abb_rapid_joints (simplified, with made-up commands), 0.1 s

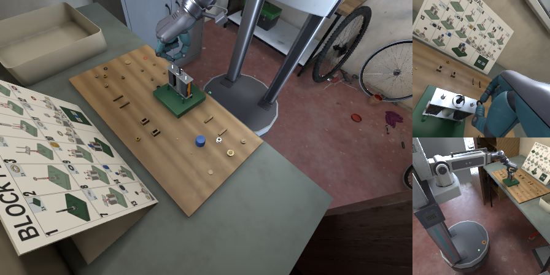R joints 4 82 17 -22 -48 36, 653 -79 945, 4 -3 -100, 86 -50 5, 0, tips 18 37 104, 19 58 104, 7 32 73, -8 29 67, -17 31 58. Torso joints 704. Base. Camera 1009 247 1325, -46 -21 -86, -57 81 11
MoveAbsJ [3.7,82.5,16.8,-22.5,-47.9,36.3], v10, fine, tool0;
g_MoveTo 0.0;
Set_thumb [18.0,36.8,104.0];
Set_index [19.0,57.5,103.8];
Set_middle [6.6,32.4,72.8];
Set_ring [-8.0,28.8,66.7];
Set_little [-16.6,30.9,58.5];
Set_torso [704.3];
Set_base [0.0,0.0,0.0];

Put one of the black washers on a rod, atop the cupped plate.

MoveAbsJ [3.7,82.5,17.2,-22.6,-48.1,36.4], v20, fine, tool0;
g_MoveTo 0.5;
Set_thumb [17.5,39.9,101.4];
Set_index [20.0,53.1,101.3];
Set_middle [6.5,32.4,73.3];
Set_ring [-8.3,28.9,64.9];
Set_little [-16.1,30.6,60.0];
Set_base [0.1,0.1,0.0];
